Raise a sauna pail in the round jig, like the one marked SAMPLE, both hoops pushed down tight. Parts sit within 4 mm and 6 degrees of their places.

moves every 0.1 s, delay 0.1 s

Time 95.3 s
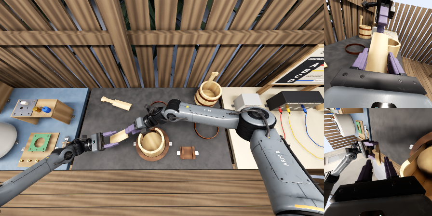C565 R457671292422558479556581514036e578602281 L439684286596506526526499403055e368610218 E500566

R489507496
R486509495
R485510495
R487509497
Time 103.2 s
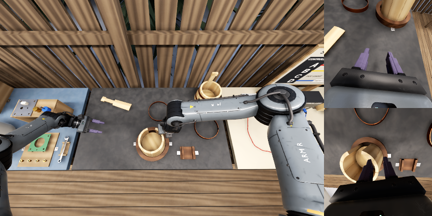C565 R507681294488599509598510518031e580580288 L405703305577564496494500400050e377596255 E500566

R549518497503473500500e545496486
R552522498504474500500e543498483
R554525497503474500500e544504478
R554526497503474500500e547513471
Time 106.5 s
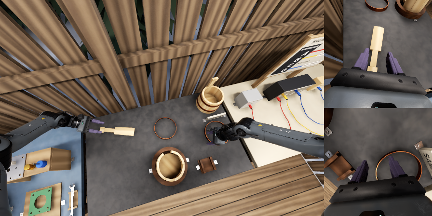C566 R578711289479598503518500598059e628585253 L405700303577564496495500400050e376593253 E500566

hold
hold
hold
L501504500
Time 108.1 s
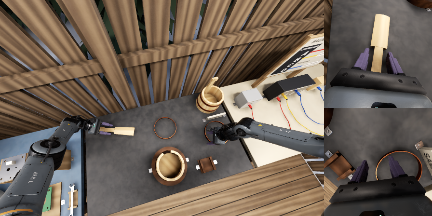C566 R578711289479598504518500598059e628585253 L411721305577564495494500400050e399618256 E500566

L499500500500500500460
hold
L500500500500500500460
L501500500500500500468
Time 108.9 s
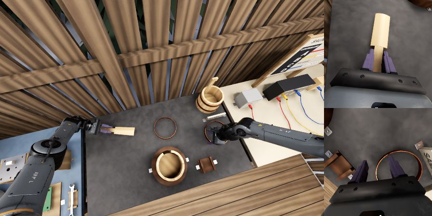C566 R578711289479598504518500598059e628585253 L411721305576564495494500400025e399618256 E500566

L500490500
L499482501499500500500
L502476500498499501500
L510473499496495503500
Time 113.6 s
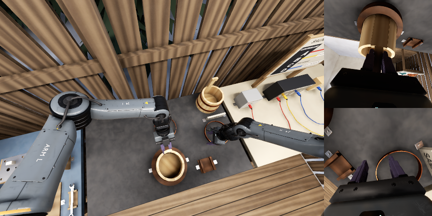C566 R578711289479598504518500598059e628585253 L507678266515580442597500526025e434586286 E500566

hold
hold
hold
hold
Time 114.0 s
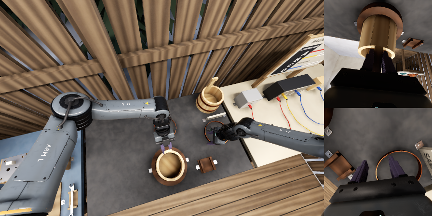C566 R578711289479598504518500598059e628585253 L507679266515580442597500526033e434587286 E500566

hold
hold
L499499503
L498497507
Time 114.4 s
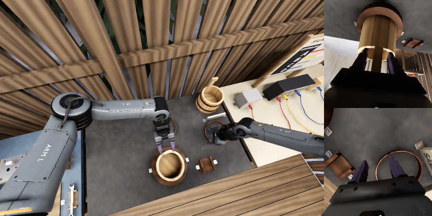C566 R578711289479598504518500598059e628585253 L507679266515580442597500526056e434587286 E500566

L496494514
L495492519500500499504
L496494521501503499500
L497497521502507498500
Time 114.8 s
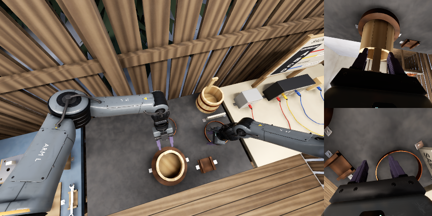C566 R578711289479598504518500598059e628585253 L505676273516580442597499525056e434584286 E500566

L501503518505513495500
L503510514508518493500
L507515511509522492500
L509517511510525491500
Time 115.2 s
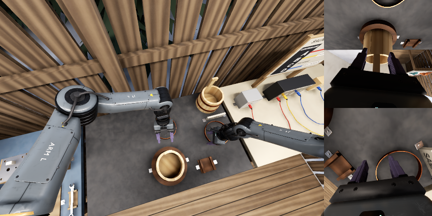C566 R578711289479598504518500598059e628585253 L506679280510584447599490502060e441581287 E500566

L509518510511526491500
L509518510511526490500
L509518510511527490500
L509518511511526491500
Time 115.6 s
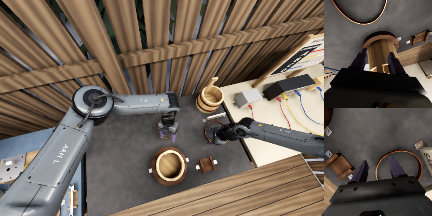C566 R578711289479598504518500598059e628585253 L510687284503591458589478460060e452579287 E500566

L510518511511526490500
L510518510511526490500e506509497
L510518510511526491500e502517496
L511518510511526490500e501517497
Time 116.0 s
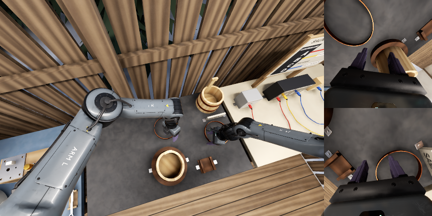C566 R578711289479598504518500598059e628585253 L514695289503596473562477425060e458581285 E500566

L511518510510526490500e498515496
L510517510510526490500e501511498
L511517510511526490500e499510498
L512517510511526490500e497512497
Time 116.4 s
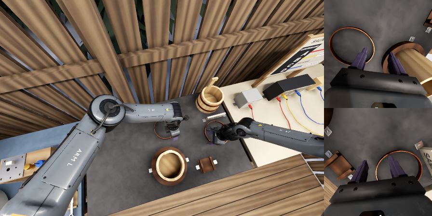C566 R578711289479598504518500598059e628585253 L519703294509599486523484404060e458587284 E500566

L510515509510523491500e495515497
L508513508508520493500e494512496
L506509505506514495500
L504505503504508497500
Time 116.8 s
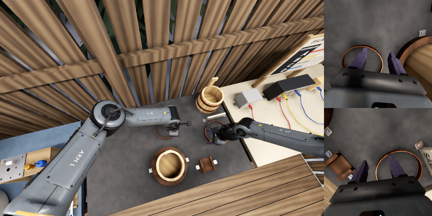C566 R578711289479598504518500598059e628585253 L524709298518598495489497401060e457593282 E500566

L502503502502504498500
L501501501501502499500
L500500500e496504499
Le497504499
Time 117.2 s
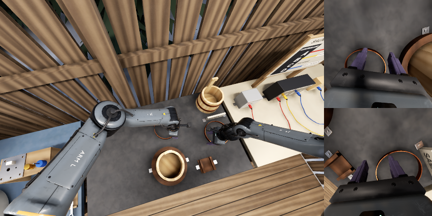C566 R578711289479598504518500598059e628585253 L525710298520598497483500402060e457593282 E500566

hold
hold
B500499501
L500500500 B499493503
B497483508
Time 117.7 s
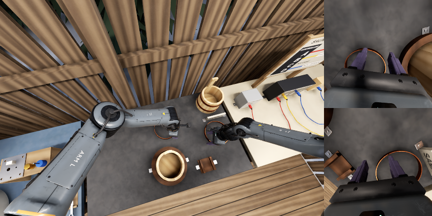C566 R578711289479598504518500598059e628585253 L524711298520598497483500401060e456594282 E500566

B496472515
B495461520
B494452525
B493445528
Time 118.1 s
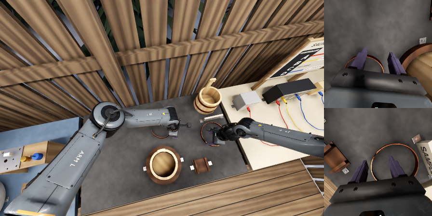C566 R580715290479598503517500599059e629589254 L527715299520598497484500401060e457598282 E500566

B492440531
B492438532
B492437532
B493440531
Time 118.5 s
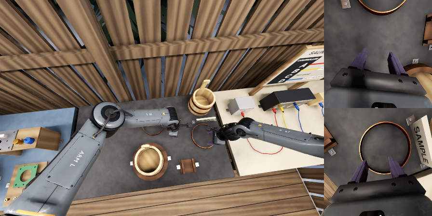C567 R581713291479598503517500598059e629587255 L528712300520598497483500401060e457596285 E500566

B493444529
B494451526
B495460522
B496470516
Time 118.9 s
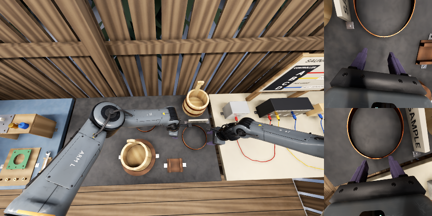C565 R581714293479598503517500599059e629589257 L527714302520598497484500401060e457598285 E500566

B497481510
B499492504
hold
hold
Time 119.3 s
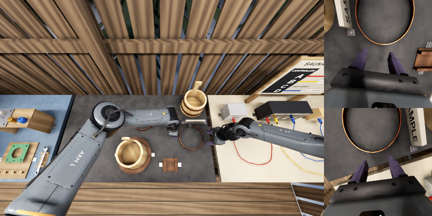C566 R575714289479598503518500598059e626589254 L522714298520598497483500401060e453598282 E500566

hold
hold
hold
hold
R500505500 L501505499
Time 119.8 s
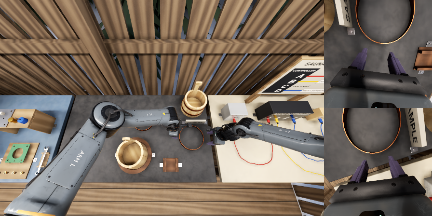C566 R575714289479598503517500598059e626589254 L522714298520598497483500401060e454598282 E500566

R499510499 L502510499
R498516499 L503516498e506515492
R499521499 L504521498e507521488
R497521499 L506521497e511520487
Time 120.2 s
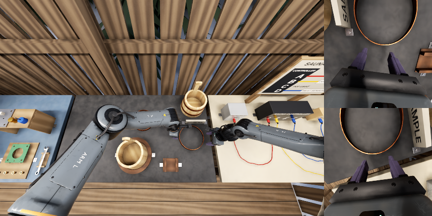C566 R575719289479598503518500598059e624592255 L523718298520598496483500401060e455602280 E500566

R495518500 L507518497e512517487
R494511501 L507512499e509513489
R493505502 L507506499e507508493
R494502501500500499500 L507502499e506504496
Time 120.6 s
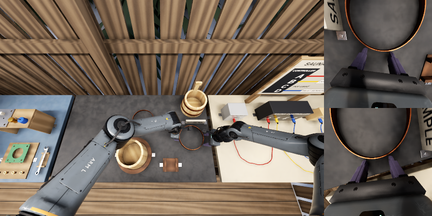C566 R573726289479598503517500598059e620597257 L526726297520598496483500401060e460610274 E500566

R495500501 L506500499e505502497
R493500501 L508499498
R492500501 L509499498
hold
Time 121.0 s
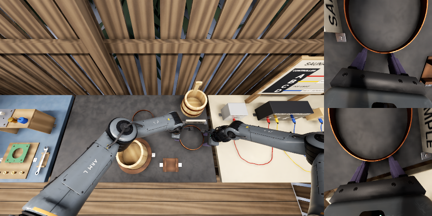C566 R572727289481598503518500598060e619597258 L526727297519598497483500401060e462611273 E500566

R491499501
R491497501 L509497498
R491494501 L509494497
R491486499 L509485495
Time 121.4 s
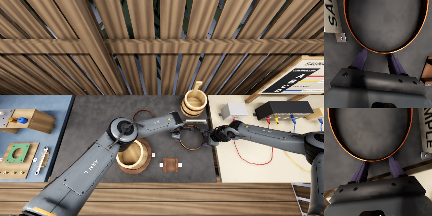C566 R572726289482598503518500598060e619597258 L526727297518598497483500401060e463610273 E500566

R490477497 L507477493
R485468496 L503468491
R478461495500498503500 L496461490499499497500
R468456497 L486455491
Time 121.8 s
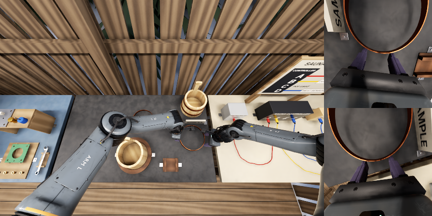C566 R571718287482598503518500598060e623592256 L525718295518598497483500401060e456605278 E500566

R460453499501498503500 L478453493499499497500
R455451501501497503500e496482511 L472451495499498497500
R453451502500497503500e490482517 L470450495499498496500
R451451503500497503500e488483519 L469450496499498497500
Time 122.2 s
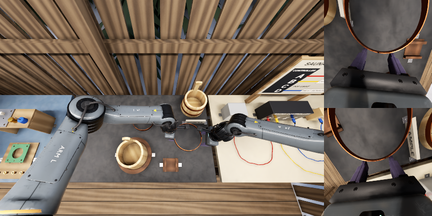C566 R558698285482598503516500599060e624584258 L513698292518598498485500401060e437592285 E500566

R451450502500497503500e485481521 L469450496499498497500
R452450502501497503500e481481522 L470449496499498496500
R451451502501497504500e478480522 L469450496499498496500
R450453501500497504500 L468453495498498497500
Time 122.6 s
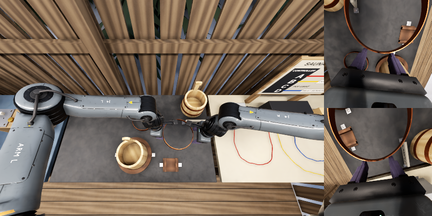C566 R541677286483598502512500599060e617576267 L495677291518598499488501401060e416578286 E500566

R449457499500497503500 L466457493498498497500
R444466496501497503500 L462467490499497497500
R440477493501497504500 L457478487499497497500
R436487489501496504500 L453488483499497496500
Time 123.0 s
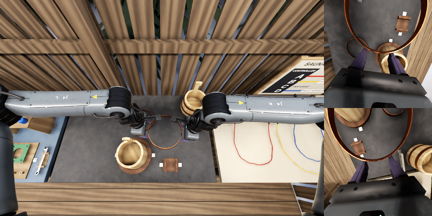C566 R522660285483599501509501600060e603568278 L476659289517598499492500400060e395567278 E500566

R433494487501496504500e443499522 L450494481499497496500
R431498485501496504500 L448498479499497497500
R432499485501497504500 L450500480499497497500
R439504484501497504500 L456506479499497497500
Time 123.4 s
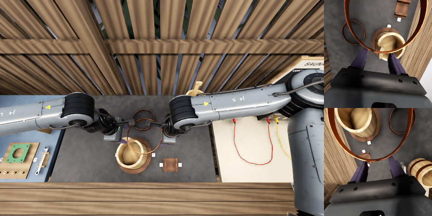C566 R497657280482598500504501600060e579567287 L451657281518598500496500400060e372566259 E500566

R448511484501497504500 L465512479500497497500
R462521483 L480523480
R474530482 L492532481e491509482
R484534483 L502536482
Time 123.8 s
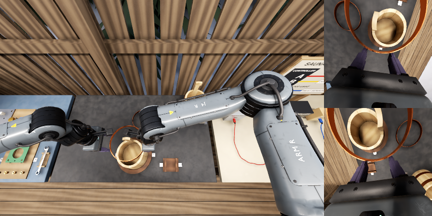C566 R478663273482598500500501600060e558573289 L432663272518598500500500400060e359569239 E500566

R489534486 L506535485
R491530488 L508531488
R491524491 L508525490
R491515494 L508516494
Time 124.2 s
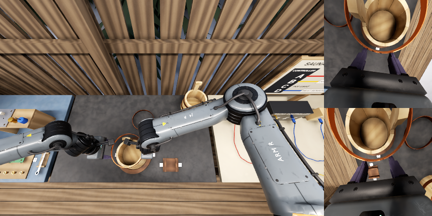C566 R477679266482598499500501600060e554583288 L430678266518598500500500400060e359574238 E500566

R491508497500500503500 L508509497
R491503499 L509504498
R491500499 L509501499
R491499499
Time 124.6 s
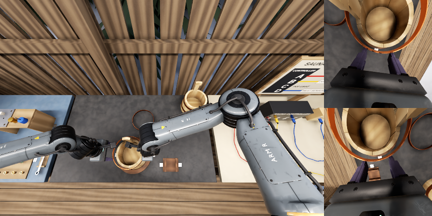C566 R476684265482598499500501600060e553587287 L430684264518598500500500400060e359577239 E500566

hold
hold
hold
R491499500 L508500500
R491501499 L508503500
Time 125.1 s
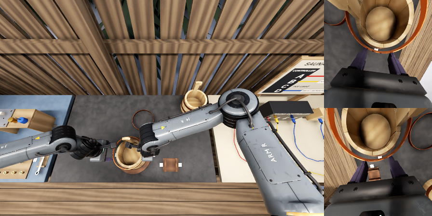C566 R476684265483598499500501600060e553587287 L430684264518598500500500400060e360577239 E500566

R491508499 L508509499
R491515499 L509516499
R491523499 L509523500
R492529500 L509529500
